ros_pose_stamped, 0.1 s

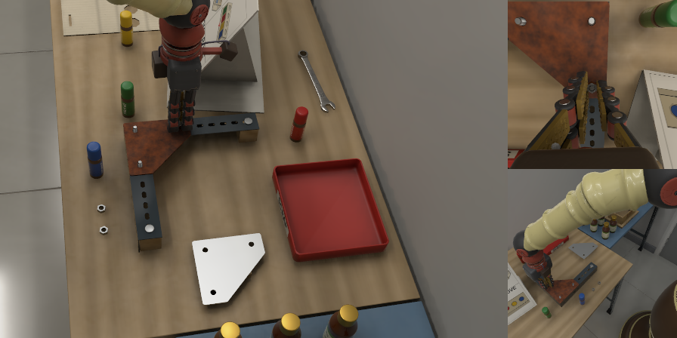R 431 549 68, 0 1 -100, -43 90 0, 11. Camera 634 -288 1079, -4 60 -80, 97 20 11
pose: {position: {x: 0.4314, y: 0.5489, z: 0.0680}, orientation: {x: -0.222, y: 0.975, z: 0.003, w: 0.000}}
gripper: {position: 0.0108}

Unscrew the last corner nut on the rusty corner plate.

pose: {position: {x: 0.4321, y: 0.5490, z: 0.0690}, orientation: {x: -0.352, y: 0.936, z: 0.003, w: 0.005}}
gripper: {position: 0.0258}
